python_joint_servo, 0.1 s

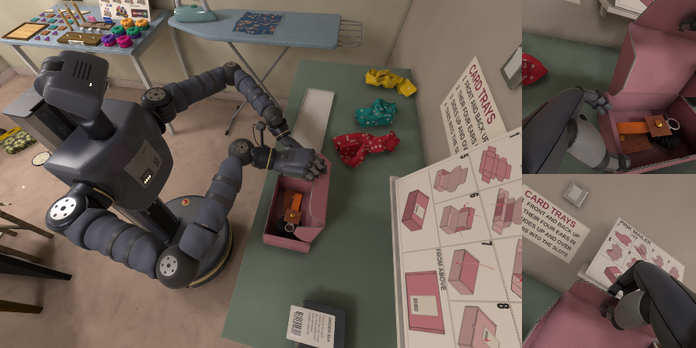R joints 91 12 -77 92 16 -79 78, 668 57 1043, 66 10 -74, 74 1 67, 0, tips 15 41 123, 16 60 126, 6 44 65, -9 41 58, -21 41 52. L joints 79 60 -82 107 77 -33 76, 590 140 885, 4 -78 -63, -99 -10 6, 74, tips 17 -2 125, 23 -91 125, 6 -91 125, -10 -41 66, -21 -39 60. Torso joints 533. Base. Camera 643 -344 1605, -19 53 -83, 96 26 -6
right.servo_j([1.585, 0.202, -1.337, 1.613, 0.271, -1.387, 1.360])
right.gripper.move(0.000)
right.move_thumb(0.015, 0.041, 0.123)
right.move_index(0.016, 0.060, 0.126)
right.move_middle(0.006, 0.044, 0.065)
right.move_ring(-0.009, 0.041, 0.058)
right.move_little(-0.021, 0.041, 0.052)
left.servo_j([1.387, 1.048, -1.438, 1.863, 1.350, -0.577, 1.322])
left.gripper.move(0.074)
left.move_thumb(0.017, -0.002, 0.125)
left.move_index(0.023, -0.091, 0.125)
left.move_middle(0.006, -0.091, 0.125)
left.move_ring(-0.010, -0.041, 0.066)
left.move_little(-0.021, -0.039, 0.060)
torso.move(0.533)
base.move(0.000, 0.000, 0.000)

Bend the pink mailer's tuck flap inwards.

right.servo_j([1.638, 0.184, -1.263, 1.613, 0.435, -1.478, 1.280])
right.gripper.move(0.011)
right.move_thumb(0.015, 0.028, 0.124)
right.move_index(0.014, 0.066, 0.126)
right.move_middle(0.006, 0.044, 0.070)
right.move_ring(-0.009, 0.041, 0.062)
right.move_little(-0.021, 0.039, 0.056)
left.servo_j([1.374, 1.044, -1.449, 1.859, 1.328, -0.567, 1.316])
left.gripper.move(0.071)
left.move_thumb(-0.002, -0.006, 0.122)
